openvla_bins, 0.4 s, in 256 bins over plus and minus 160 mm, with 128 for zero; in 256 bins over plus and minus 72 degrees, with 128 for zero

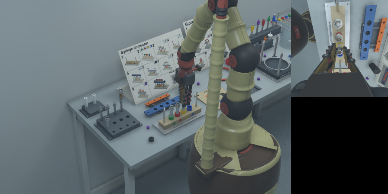R 190 19 2244, 1 80 60, -59 -47 65, 22. Base. Camera 1460, -1 -81 -59

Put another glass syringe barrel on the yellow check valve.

129 131 129 128 128 128 68 128 128 128
